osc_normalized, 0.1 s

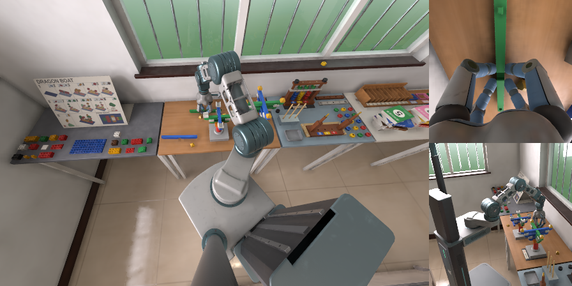R 585 -233 763, 1 0 -100, -16 99 0, 27, tips 0 -23 158, 23 0 158, 0 23 158, -23 0 158. Base. Head -36 61. Camera -7 124 1530, 39 -29 -88, -59 -80 0

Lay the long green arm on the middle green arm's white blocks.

[0.000, 0.000, 0.012, 0.000, 0.000, 0.000, 0.90, 0.000, 0.037, -0.019, -0.054, 0.000, -0.037, 0.000, -0.053, -0.032, 0.048, 0.000, -0.032, 0.000, 0.000, 0.000, 0.000, 0.000]
